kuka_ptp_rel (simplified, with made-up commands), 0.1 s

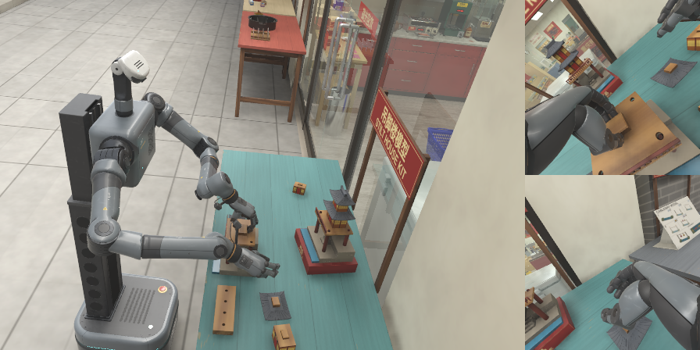R joints 13 74 -21 95 -136 25 -79, 653 -350 201, 60 56 -57, 69 -73 0, 29, tips 17 24 123, 26 70 125, 6 70 124, -13 40 66. L joints 57 10 -68 92 19 -94 84, 540 -138 165, 1 1 -100, -100 -4 -1, 29, tips 17 -24 123, 26 -69 124, 6 -69 124, -13 -42 57. Torso joints 709. Base. Camera 561 -1429 1273, 2 84 -55, 99 5 11

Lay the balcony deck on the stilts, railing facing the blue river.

L: PTP_REL {A1 -0.05, A2 -0.10, A3 -0.12, A4 -0.26, A5 -0.08, A6 0.21, A7 0.04}
L: GRIP(14.0)
